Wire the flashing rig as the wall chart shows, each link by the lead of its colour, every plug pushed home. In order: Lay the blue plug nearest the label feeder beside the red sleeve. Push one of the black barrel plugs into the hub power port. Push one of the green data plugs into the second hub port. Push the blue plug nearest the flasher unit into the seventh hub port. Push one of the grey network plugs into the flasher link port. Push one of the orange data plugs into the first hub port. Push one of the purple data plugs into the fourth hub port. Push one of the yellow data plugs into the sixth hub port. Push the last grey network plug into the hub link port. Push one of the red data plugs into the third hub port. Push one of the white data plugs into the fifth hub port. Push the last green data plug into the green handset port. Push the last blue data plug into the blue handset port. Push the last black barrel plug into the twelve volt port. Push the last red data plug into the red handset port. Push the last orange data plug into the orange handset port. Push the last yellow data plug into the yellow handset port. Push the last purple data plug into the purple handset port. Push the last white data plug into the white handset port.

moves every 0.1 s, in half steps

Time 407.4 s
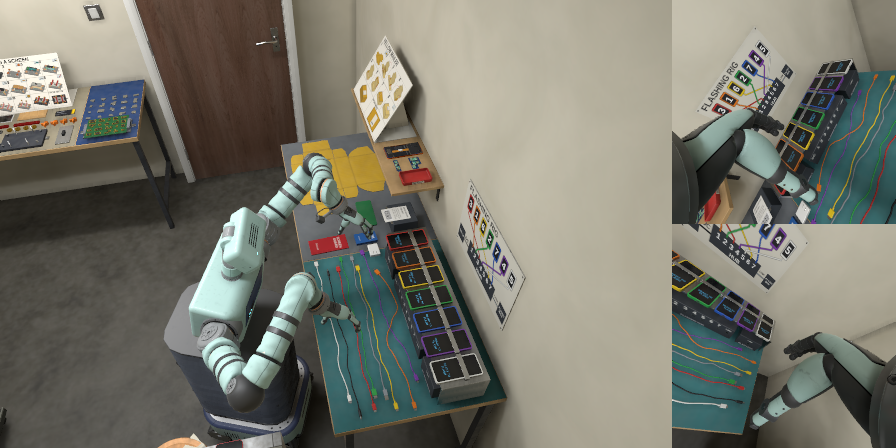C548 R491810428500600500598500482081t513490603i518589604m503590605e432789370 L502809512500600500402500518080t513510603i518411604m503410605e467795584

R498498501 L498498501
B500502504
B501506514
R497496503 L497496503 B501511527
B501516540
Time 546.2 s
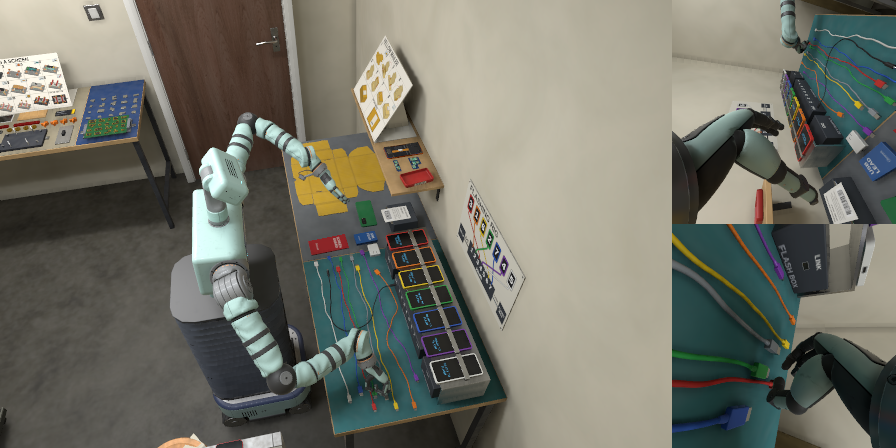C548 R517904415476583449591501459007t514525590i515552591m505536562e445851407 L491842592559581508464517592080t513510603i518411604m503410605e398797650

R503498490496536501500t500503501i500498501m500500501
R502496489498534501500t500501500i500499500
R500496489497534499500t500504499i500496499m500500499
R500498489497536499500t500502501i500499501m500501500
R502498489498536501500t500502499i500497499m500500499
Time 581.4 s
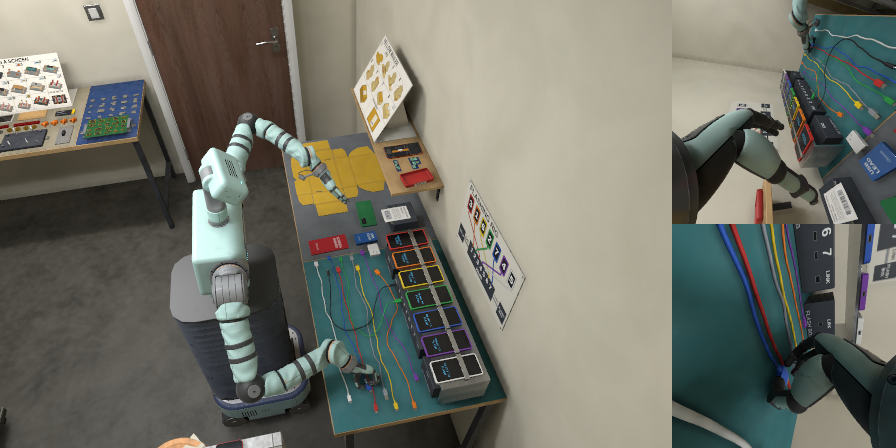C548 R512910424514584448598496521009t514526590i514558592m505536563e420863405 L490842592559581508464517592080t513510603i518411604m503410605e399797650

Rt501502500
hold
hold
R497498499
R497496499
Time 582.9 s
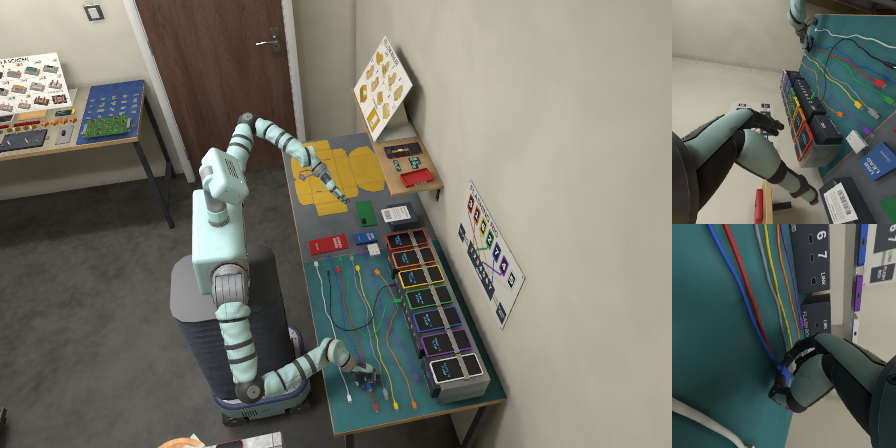C548 R512907424515584448597497523003t515529590i517553592m505536555e420862404 L491842592558581508464517592080t513510603i518411604m503410605e399797650

R499466503500486500500
R501462504498478501500
R502460506499472503500m500501499
R503458508501468502500
R503458508501466502500
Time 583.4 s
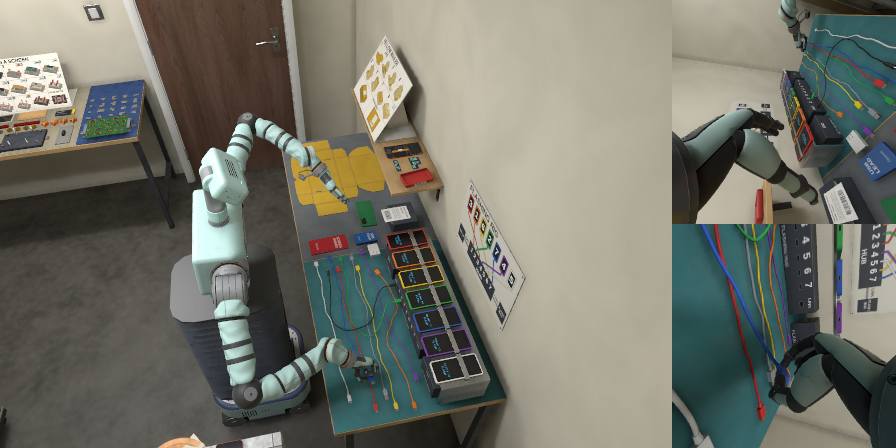C548 R513897425527584452589498546003t515529590i518553592m505537553e421851396 L491842592559581508464517592080t513510603i518411604m503410605e398797650

R503458509499464503500
R506460511499462503500
R510468517500464500500
R515476524500464500500
R524484532501462502500
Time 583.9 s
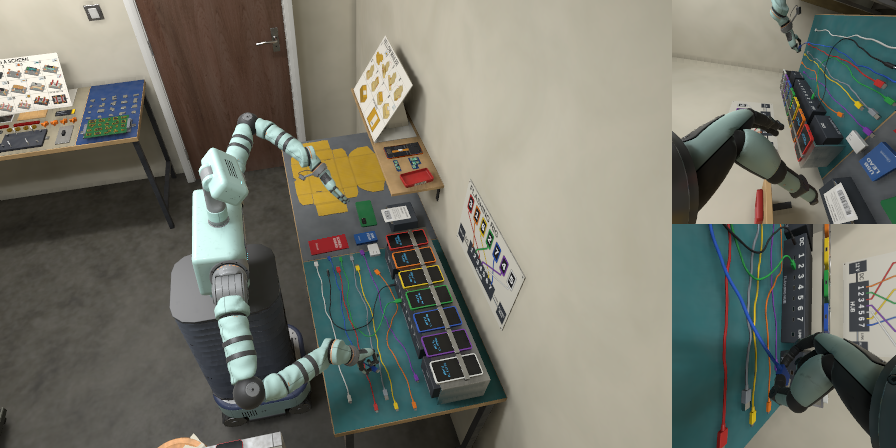C548 R517889431540584463567500574003t514529590i518553592m505537553e425834389 L490842592559581508464517592080t513510603i518411604m503410605e398797650

R529492539501464502500
R531498544502464499500
R534500547502462499500
R534500547500462500500
R533498545500464500500
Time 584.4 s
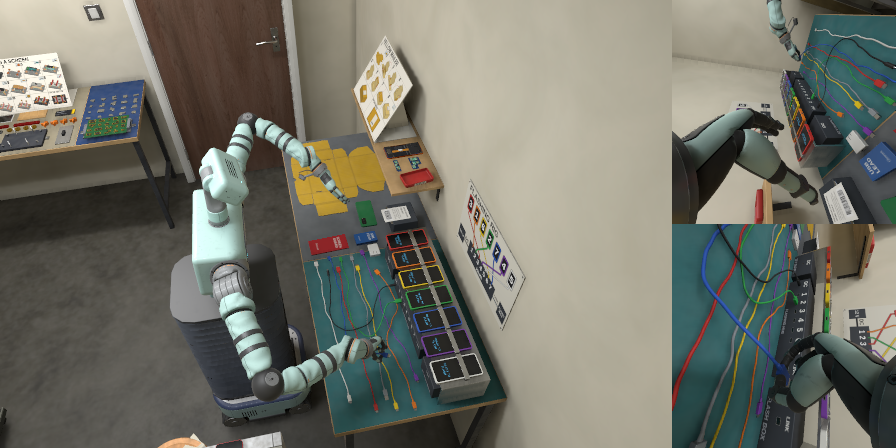C548 R527890444550584479537501593003t514529590i518553592m505537553e439829392 L491842592558581508464517592080t513510603i518411604m503410605e398797650

R533498545502464499500
R534500547502464499500
R536502547500464500500
R535504545499464498500
R536510542501464497500
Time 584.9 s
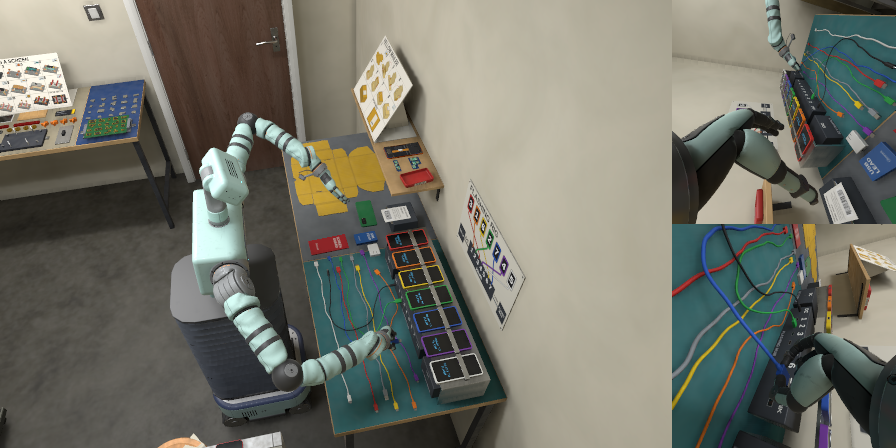C548 R538891457555584498504500600003t514529590i518553592m505537553e452833401 L491842592558581508464517592080t513510603i518411604m503410605e398797650

R535518538501466496500
R533524533500472494500
R532528525500478494500
R525526517501486496500
R516520509499492496500
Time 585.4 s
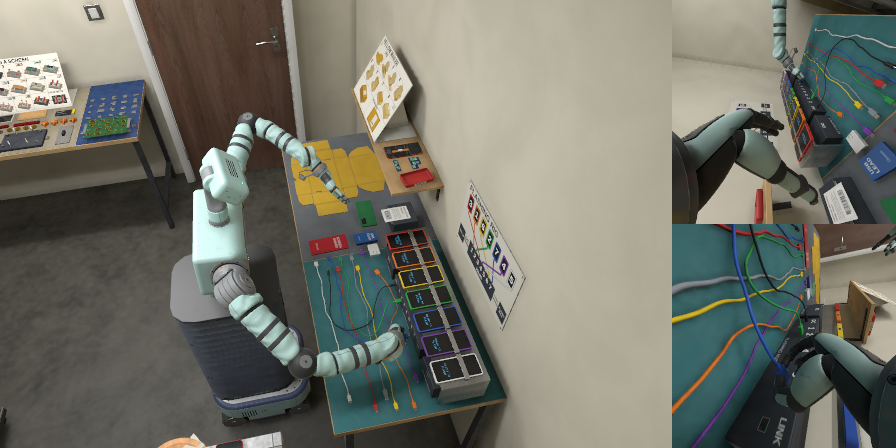C548 R547899465557581511482499598003t514529590i518553592m505537553e461845416 L491842592558581508464517592080t513510603i518411604m503410605e398797650

R508514504
R504506501499500498500
R502502499
hold
hold
hold
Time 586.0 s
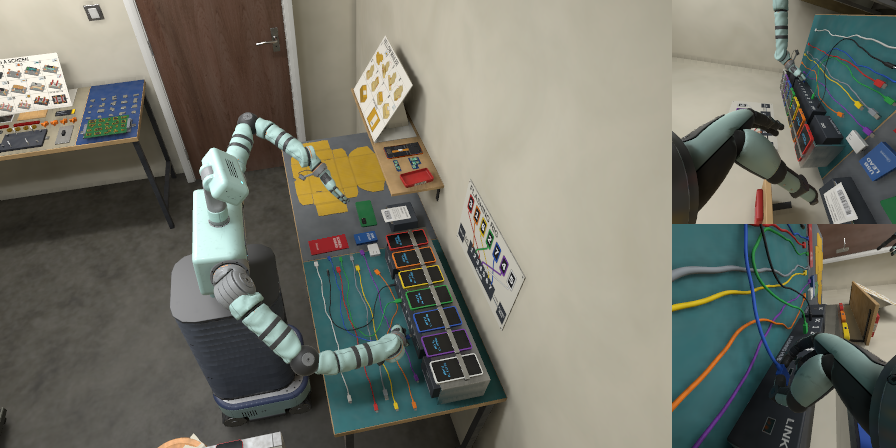C548 R548901465558581511481500598003t514529590i518553592m505537553e462846419 L491842592559581508464517592080t513510603i518411604m503410605e398797650

R497498499500502506500
R499498498502504512500
R502498499502506516500
R502498499501506521500
R499498498502506518500
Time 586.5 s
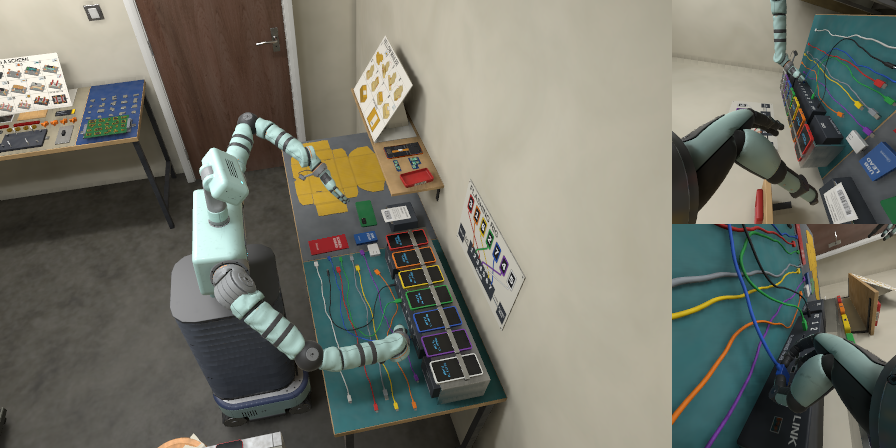C548 R548902465546588510486496599003t514529590i518553592m505537553e465845422 L491842592559581508464517592080t513510603i518411604m503410605e398797650

R499496498503504514500
R497496499501502508500t503516491
hold
R497496499
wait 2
R500496500500502500500
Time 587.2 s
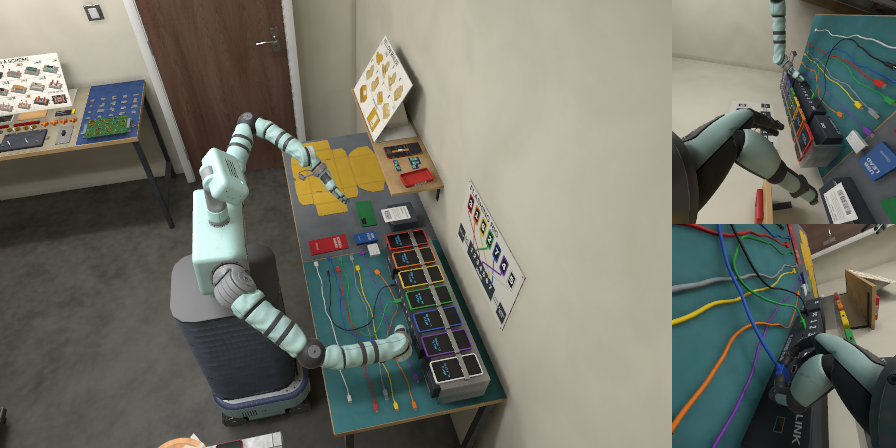C548 R548902464542590510487495599003t514529590i518553592m505537553e467844423 L490842592559581508464517592080t513510603i518411604m503410605e398797650

R502496499501504502500
R504498499
R504498501
R503496503497494499500
R503496503495490498500
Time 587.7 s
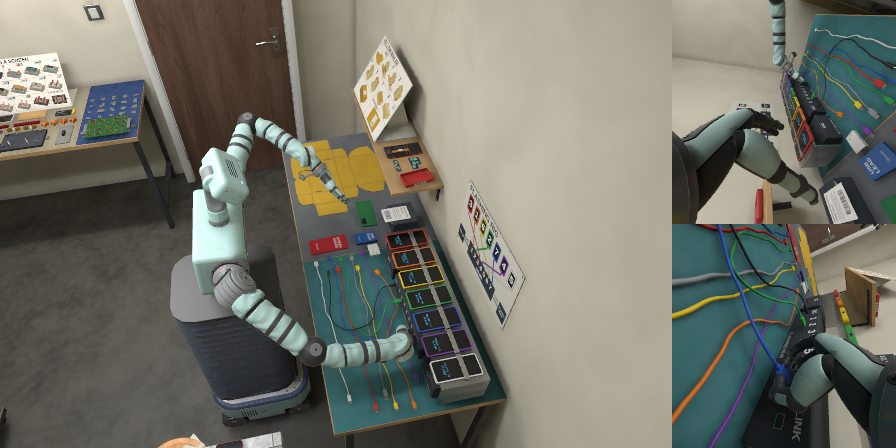C548 R550902464541591510487495599003t515529590i518553592m505537553e468843425 L490842592559581508464517592080t513510603i518411604m503410605e398797650

R503496501492488496500
R503496501493488498500
R503496503496492499500
hold
hold
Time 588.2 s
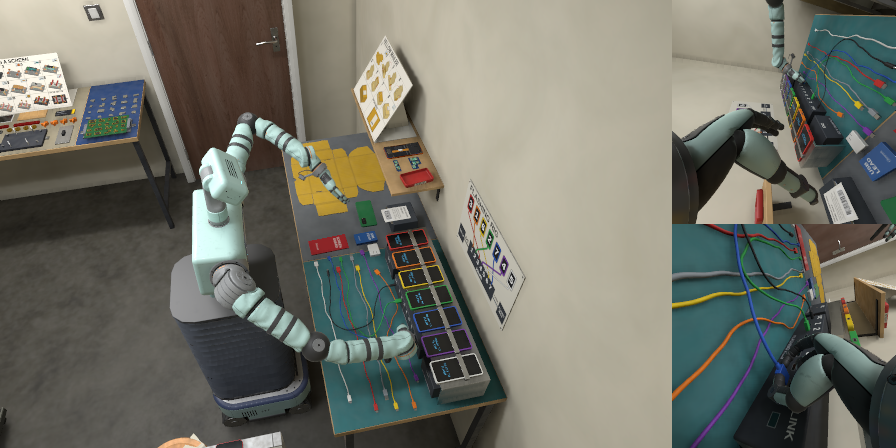C548 R550902465542590509479500598003t516529590i518553592m505537553e470842428 L490842592559581508464517592080t513510603i518411604m503410605e398797650

R503498501497496499500
R503498503495492498500
R504496505496492499500
R506496506
R506496506497498499500
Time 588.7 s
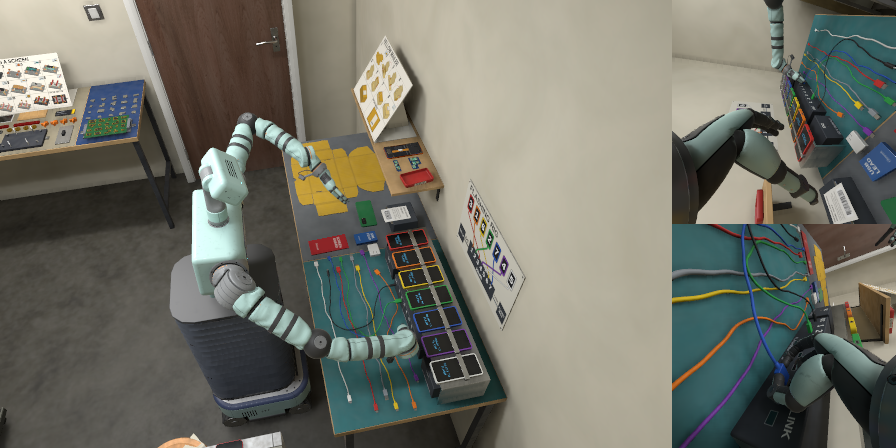C548 R551902465542591509475502597004t517529590i518553592m505537553e472842431 L490842592559581508464517592080t513510603i518411604m503410605e398797650

hold
R506496504
R508496506
hold
R508496506
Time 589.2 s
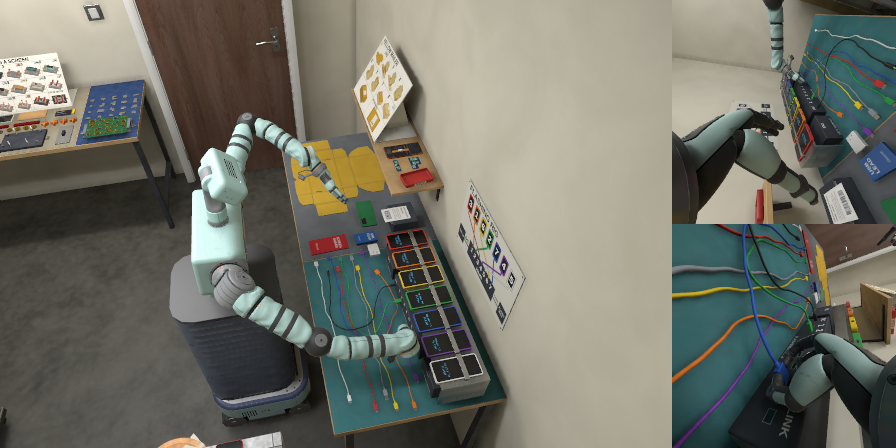C548 R551902465542590508474503597004t518529590i518553591m505537553e473841432 L490842592559581508464517592080t513510603i518411604m503410605e399797650

R508498506
R508498506
R508496506
R508496506
hold
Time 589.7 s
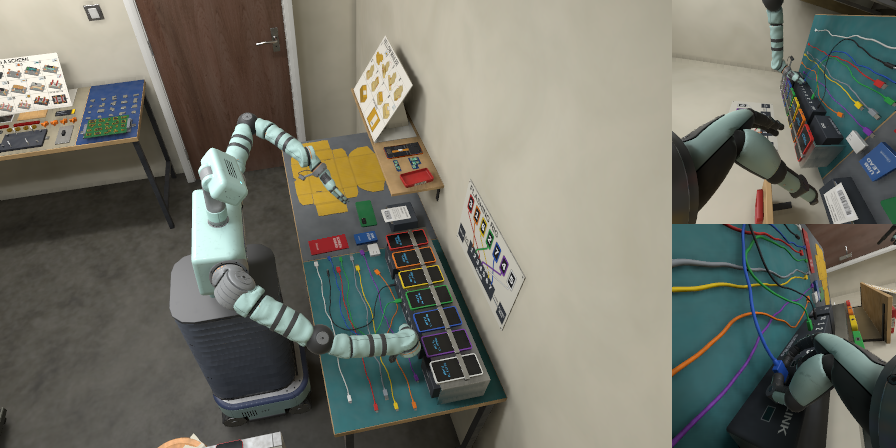C548 R552902465542590508474503597004t518529590i518553591m505537553e474841434 L490842592559581508464517592080t513510603i518411604m503410605e399797650

R506496506
hold
hold
hold
R508496506
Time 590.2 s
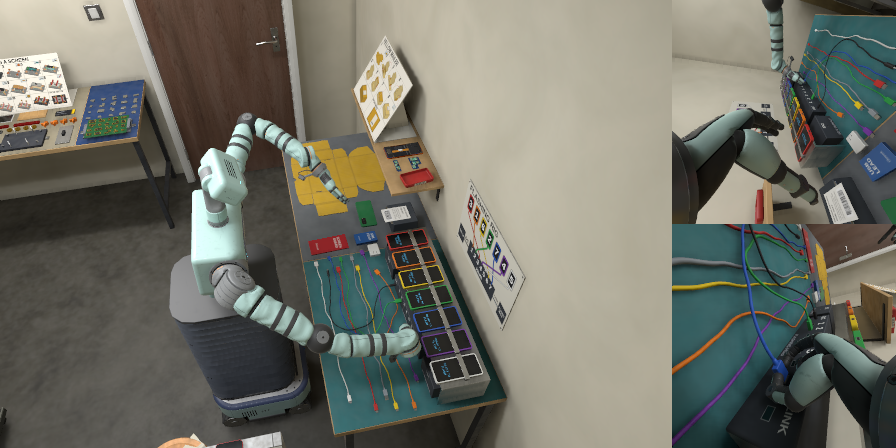C548 R553902465542590508474503596004t518529590i518553591m505537553e474841434 L490842592559581508464517592080t513510603i518411604m503410605e399797650

R509494507t498516490
R510494509
hold
R505494509
hold
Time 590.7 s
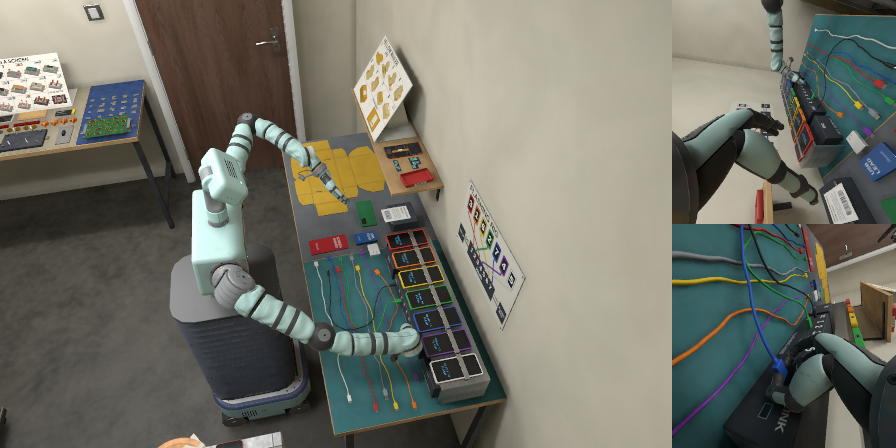C548 R554902465542590508474504597004t518529590i518553591m505537553e475840436 L490842591559581508464517592080t513510603i518411604m503410605e399797650

hold
hold
R500494506
R496496506t499513493i500488494
R496496506t499505498i499496498
Rt501500500i500501500
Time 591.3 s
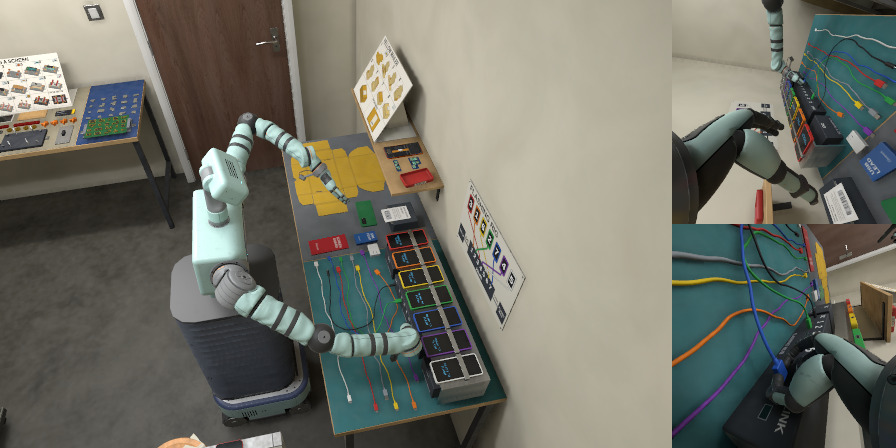C548 R554902466542590508474503597004t517528590i517552591m505537553e474841434 L491842592558581508464517592080t513510603i518411604m503410605e398797650

Rt500499500i500502500
R497496503t500498500i501503500
Rt499497501
hold
Ri500501500
Rt500499499
Rt500500499
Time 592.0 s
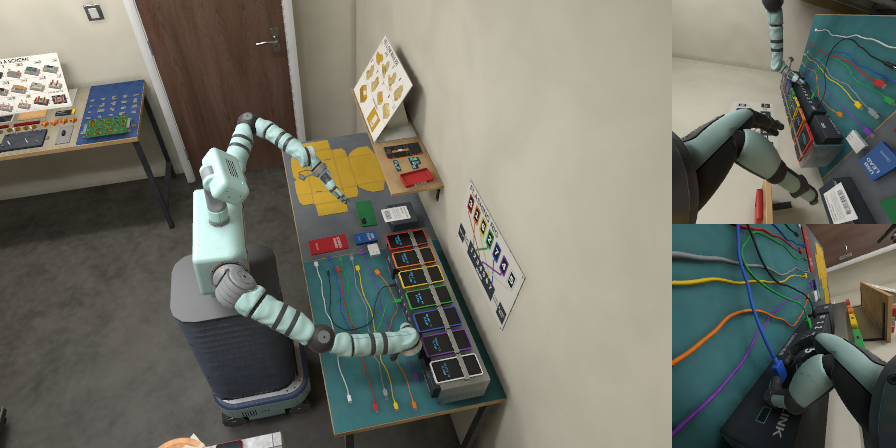C548 R553902466542590508474503597010t518524590i518556591m505537553e474841434 L490842592559581508464517592080t513510603i518411604m503410605e398797650

hold
hold
R493496498504504492500
R486498496509508484500
R483498493510508480500t499499500m500500501
R483496493510508480500i499500500m500499504
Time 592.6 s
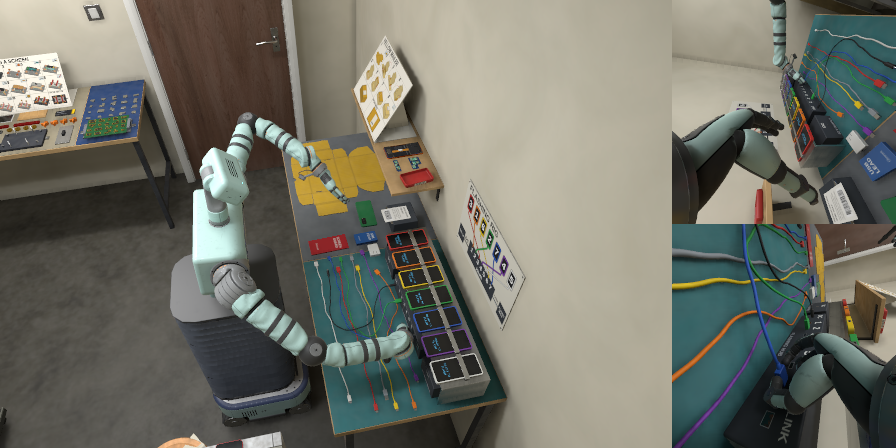C548 R551901466553584510480501598010t517524590i518556591m505537554e468845426 L490842592559581508464517592080t513510603i518411604m503410605e398797650

Rt498499500i498501500m500499506e481508477
R496498499503502497500t498499500m500499506
Ri498500500m500500505
Rt499503500i499498500m500500504
Rt499505500i499496500
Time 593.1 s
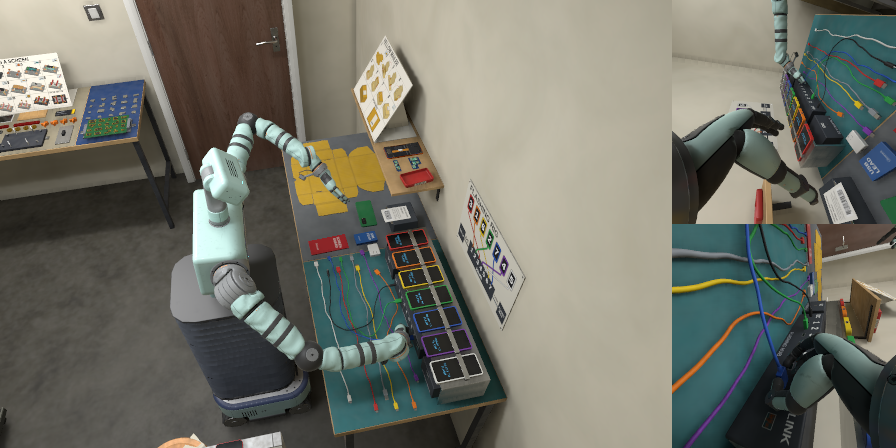C548 R551902466556582511481500598009t515524590i515555591m505536562e465846422 L491842592558581508464517592080t513510603i518411604m503410605e398797650

Ri500495500
Ri500495500
Rt500497500i500499500
Rt501504498i501495497m500501499
Rt501511494i502489493m500500497
Rt502516492i503485491
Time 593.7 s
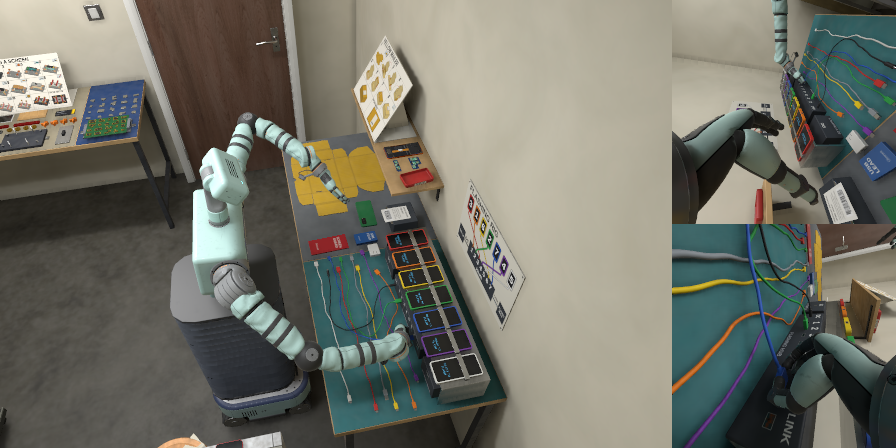C548 R551902465556582511481500598005t515527590i515552591m505537561e465846422 L491842592559581508464517592080t513510603i518411604m503410605e398797650

Rm500500497
Rt502516492i503484491m500500497
hold
Rm500500497
Rt501516491
hold
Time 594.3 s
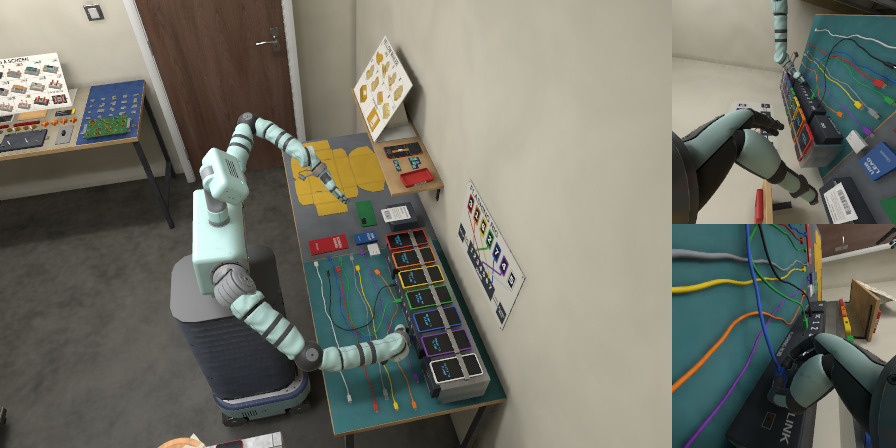C548 R551901465556582511481499598004t515527590i516551592m505536556e465846422 L491842592559581508464517592080t513510603i518411604m503410605e398797650

R500498500497498499500m500500498
R501496502496494499500
R501496502496494499500
R503496501497494499500t501516491i502484490m500501499
R503498503497494499500
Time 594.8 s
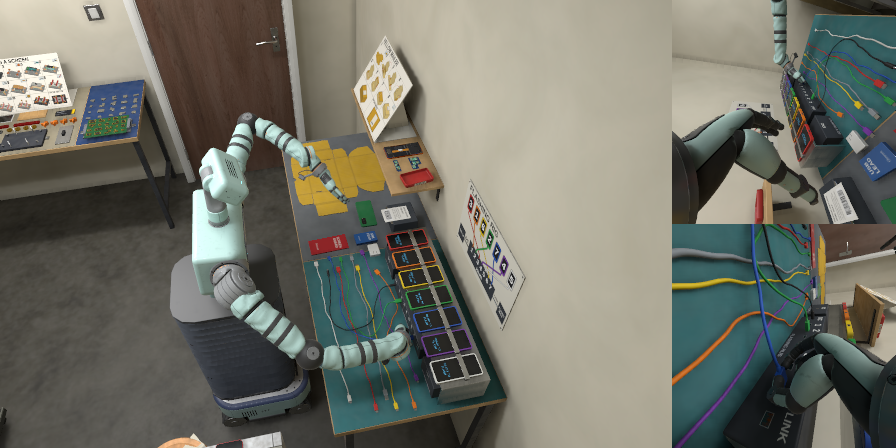C548 R551901465556582511477502597004t516527590i516551591m505537554e466845423 L490842592559581508464517592080t513510603i518411604m503410605e398797650

R505498502496496499500
R505496502496496499500
R508496504497494499500
hold
R507498502
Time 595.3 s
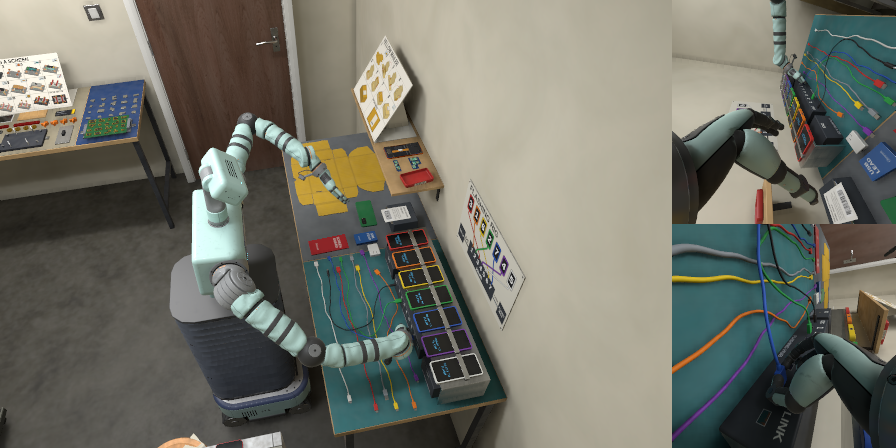C548 R552901466556582511473505596005t517527590i516551591m505537553e467845425 L490842592559581508464517592080t513510603i518411604m503410605e398797650

hold
R510498503
hold
hold
hold
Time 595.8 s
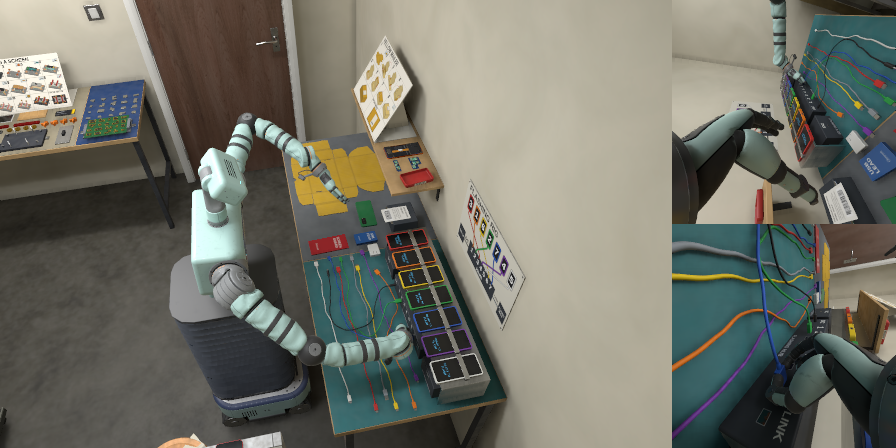C548 R552901466556582511473505596005t517527590i516551591m505537553e468845426 L490842592559581508464517592080t513510603i518411604m503410605e399797650

R503498501
R498498501t499512494i502487493
R496498499498498501500t500504498i501495498
Rt500499500i500501500
R498496501500500500500
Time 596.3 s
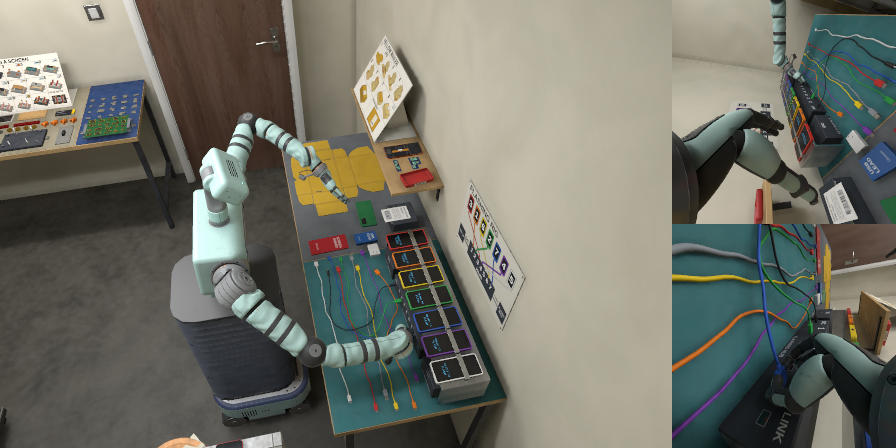C548 R552901466556582511472506596006t517526590i516552591m505537553e468844425 L491842592558581508464517592080t513510603i518411604m503410605e398797650

Rt500498500i500503500
Rt500497501i500503500
Rt500497500i500503500
Rt499498500m500500501
Rt498499500i499502500m500499505
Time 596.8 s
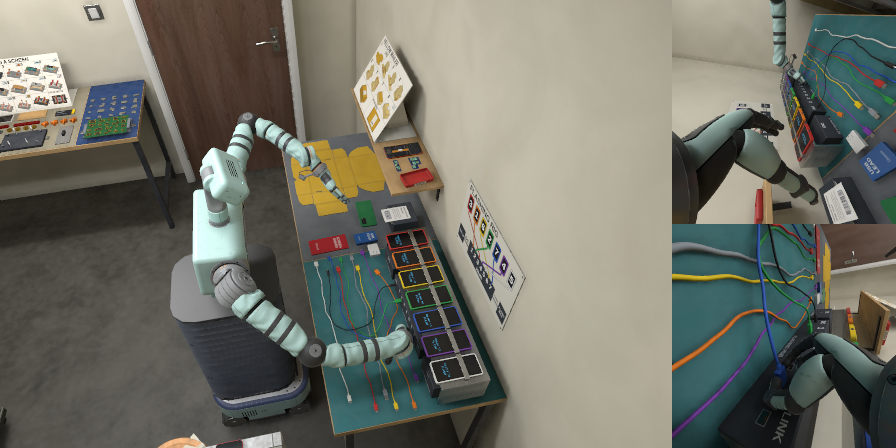C548 R552901466556582511472506596011t517523590i516555591m505537554e467844425 L491842592559581508464517592080t513510603i518411604m503410605e398797650

Rm500500505
Rt498500500m500500505
Rm500500505
hold
hold
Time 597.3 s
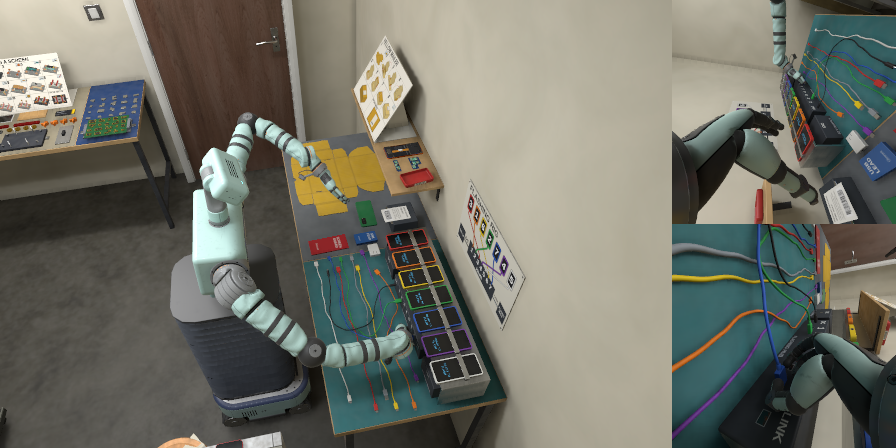C548 R552901466556582511472506596011t515523590i515557591m505537562e467844425 L491842592559581508464517592080t513510603i518411604m503410605e398797650

R496492499
R493486498
R486476496500502500500
R479462495500506500500
R468448494502510499500
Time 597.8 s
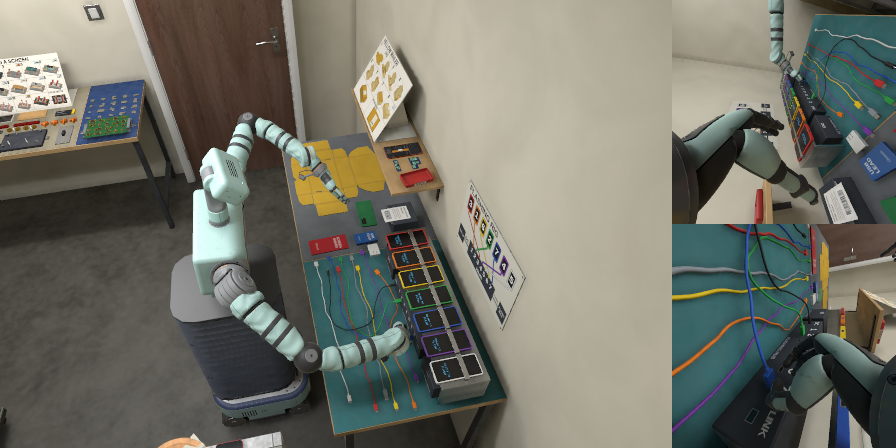C548 R548895465556582509476506597011t515523590i515557591m505537562e465842419 L491842592559581508464517592080t513510603i518411604m503410605e398797650

R458440489502514499500
R456442484502520499500e465454438
R458450479503526501500t500499500
R467466473503530501500
R478482468502532499500
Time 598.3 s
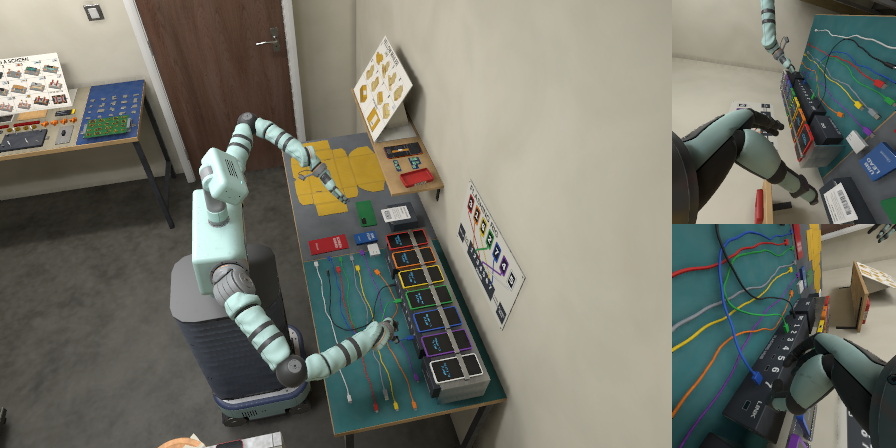C548 R538883459557582496500505600012t515522590i515557591m505537562e455830403 L490842592559581508464517592080t513510603i518411604m503410605e398797650

R483492464502534499500
R487496462503534501500
R487496462503534501500
R485496463502534499500t500499500i500501500
R485496465502534499500
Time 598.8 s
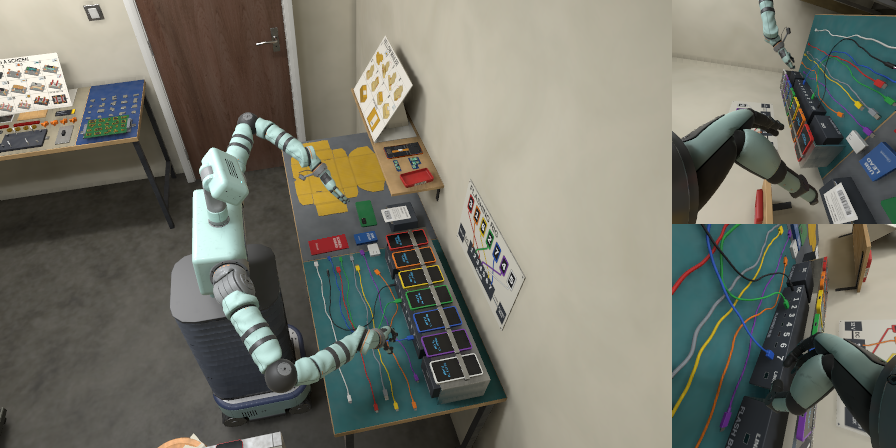C548 R535883448553582479533503595013t515522590i515557591m505537562e448824396 L491842592559581508464517592080t513510603i518411604m503410605e398797650

R487498464502536499500
R487498462502536499500
R488498462503536501500
R488498462501536502500
R488502462500536500500
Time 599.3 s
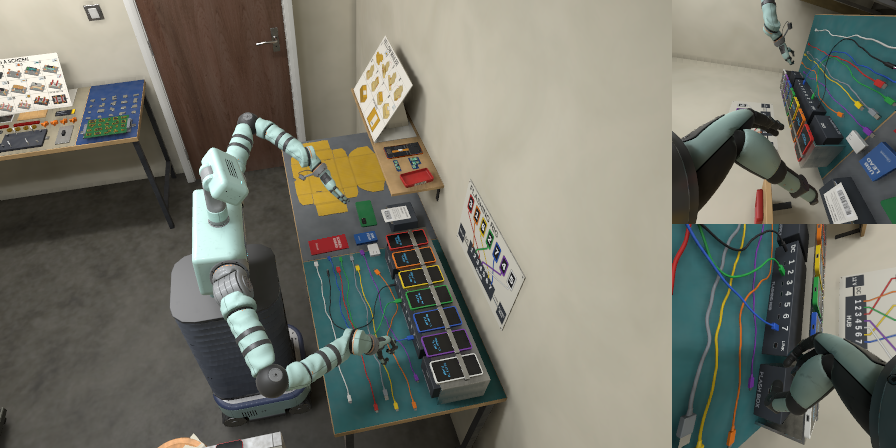C548 R531883437543583464563502578013t515521590i515558591m505537562e442825393 L491842592559581508464517592080t513510603i518411604m503410605e398797650

R487506464502536499500
R488508466502536499500
R490514465500536500500
R490518465500536500500
R489518468501536497500
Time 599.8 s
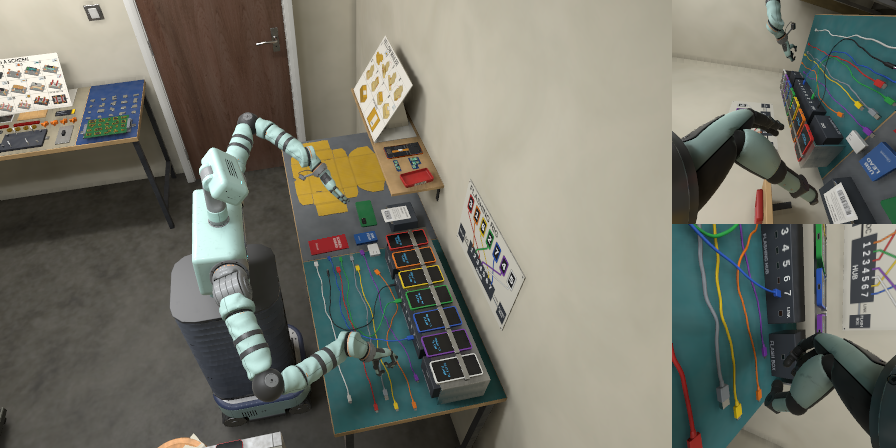C548 R528887426528583453585501552013t515521590i515558591m505537562e439831393 L491842592559581508464517592080t513510603i518411604m503410605e398797650

R489518468502536499500
R492522471500534500500
R493526475500530500500
R493532481500524500500
R495540487500520500500
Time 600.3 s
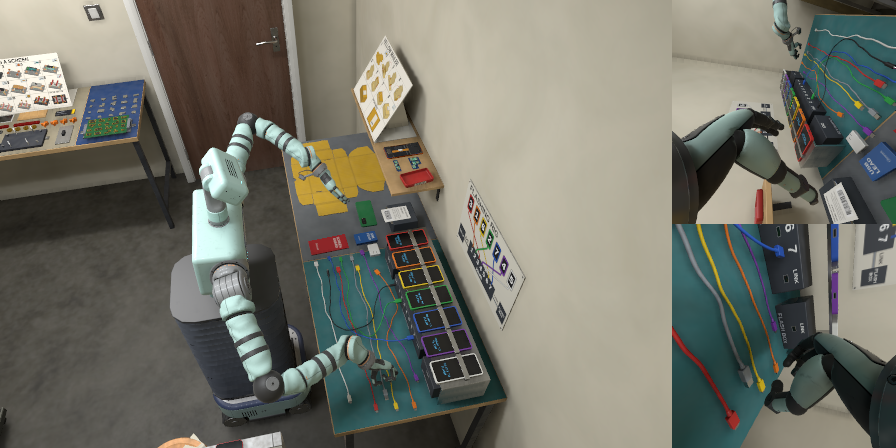C548 R526896419514584448597500526013t515521590i515558591m505537562e438839396 L491842592559581508464517592080t513510603i518411604m503410605e398797650

R497542492500516500500
R497538499500510500500
R498528501500506500500
R498516501
R498506501
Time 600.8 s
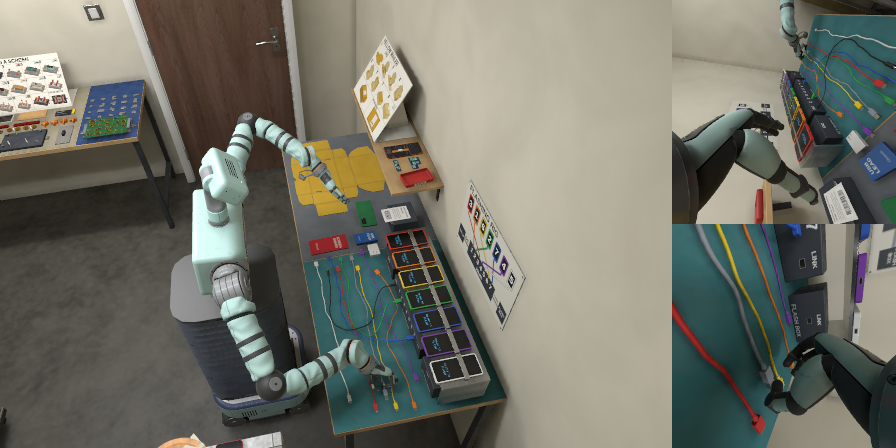C548 R526904419510584447598500519013t515521590i515558591m505537562e438847399 L491842592559581508464517592080t513510603i518411604m503410605e398797650

hold
hold
hold
R497504499
R497514499
R497522499
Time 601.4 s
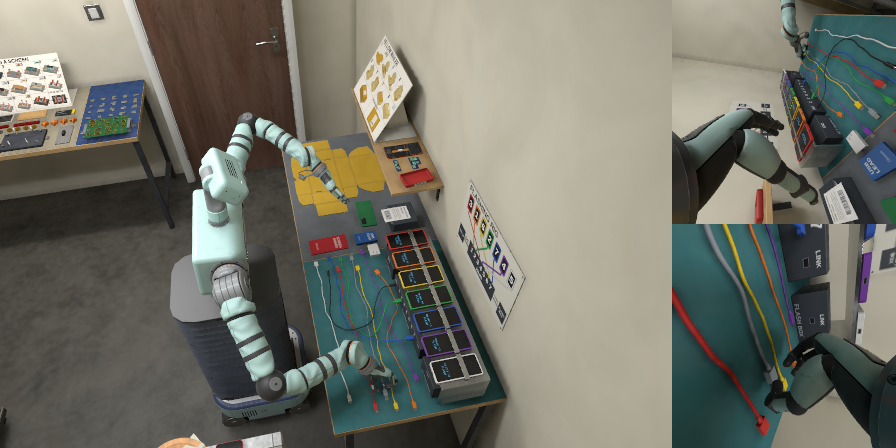C548 R526906419510584447598500519013t515521590i515558591m505537562e438848400 L491842592559581508464517592080t513510603i518411604m503410605e398797650

R499524496499502498500
R497518497
R497510499t500503500i500497500
R498502501501500497500t500505500i500495500
R497500499500500494500e497498497
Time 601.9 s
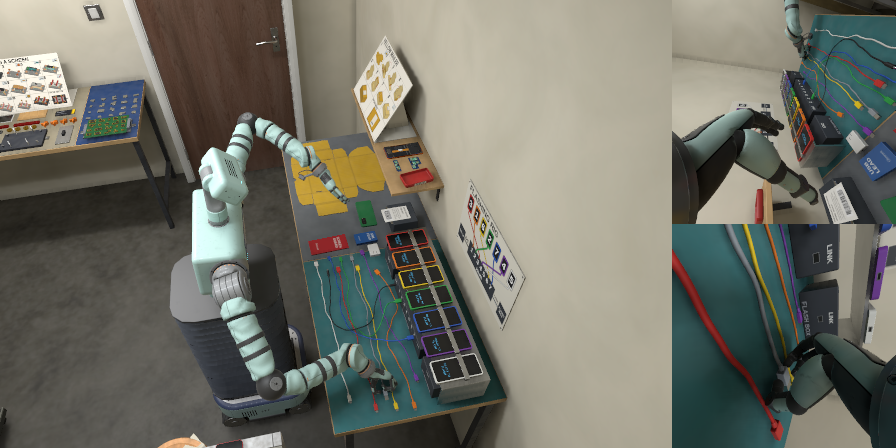C548 R526910418511584447598499518011t514523590i514556592m505537562e438850402 L490842592559581508464517592080t513510603i518411604m503410605e398797650

R497500499i501495500
Ri501495500
Ri501495500
R497498499t501502500i501495500
Rt500503500i500495500
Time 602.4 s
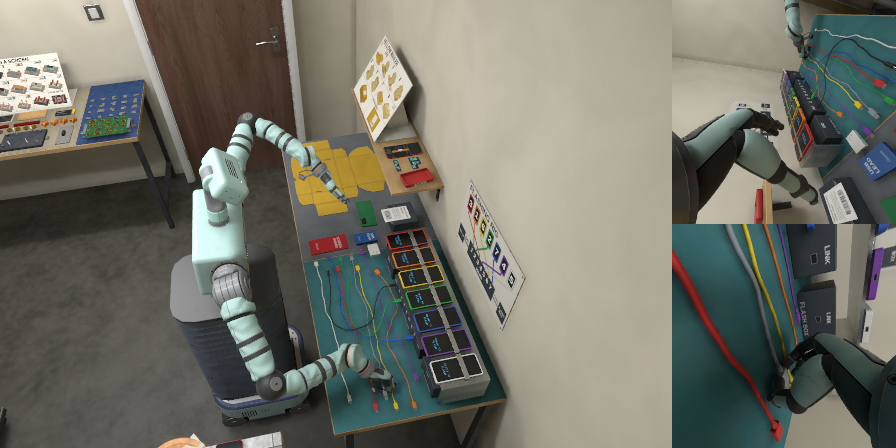C548 R526910418513584447598497518005t514526590i515551592m505537562e438850401 L491842592559581508464517592080t513510603i518411604m503410605e398797650

Rt500499500i500499499
Rt501505497i501493496m500500499
Rt502512494i503488492m500500497
Rt502513493i503487492
Ri502487493m500500497
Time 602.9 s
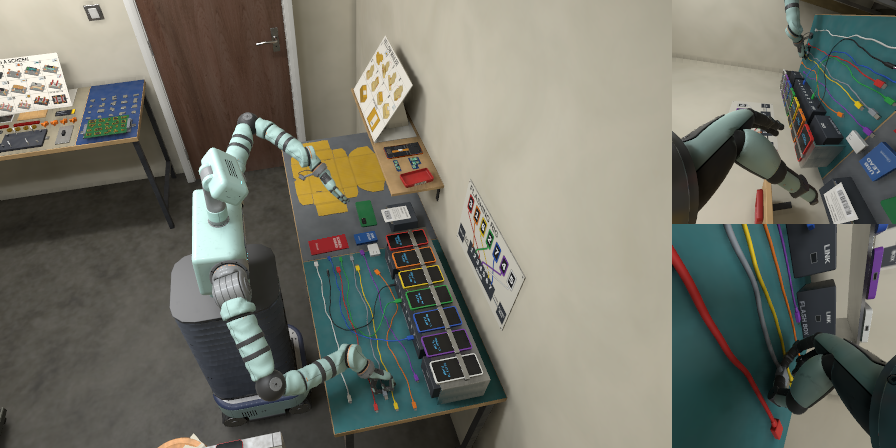C548 R526910418512584447598497518003t515527590i516550591m505537559e437850401 L490842592559581508464517592080t513510603i518411604m503410605e398797650

R498496501t502515493i501485492m500500497
R498490501t502514493i503486492
R498482501500498500500t501510496i502490495m500500497
R499478503500496500500t501507497i502492496
R500474506500492500500m500500498
